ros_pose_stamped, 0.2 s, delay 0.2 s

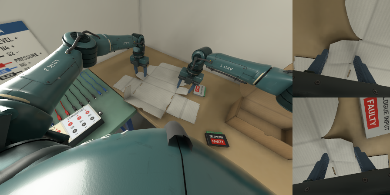R 549 -103 37, 2 6 -100, -27 -96 -6, 60. L 629 187 35, -1 -5 -100, -27 -96 5, 60. Base. Head 14 52. Camera 102 18 460, 60 15 -78, 24 -97 0
right_pose: {position: {x: 0.5491, y: -0.1034, z: 0.0369}, orientation: {x: -0.990, y: 0.138, z: -0.004, w: 0.031}}
right_gripper: {position: 0.0600}
left_pose: {position: {x: 0.6290, y: 0.1870, z: 0.0353}, orientation: {x: 0.990, y: -0.136, z: -0.002, w: 0.026}}
left_gripper: {position: 0.0598}
base: {forward: 0.0000, left: 0.0000, turn_left: 0.000}
head: {pan: 0.242, tilt: 0.900}

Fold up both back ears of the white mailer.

right_pose: {position: {x: 0.5483, y: -0.1046, z: 0.0205}, orientation: {x: -0.990, y: 0.138, z: -0.005, w: 0.039}}
right_gripper: {position: 0.0597}
left_pose: {position: {x: 0.6299, y: 0.1873, z: 0.0186}, orientation: {x: 0.990, y: -0.137, z: -0.003, w: 0.034}}
left_gripper: {position: 0.0595}
base: {forward: -0.0001, left: 0.0001, turn_left: 0.000}
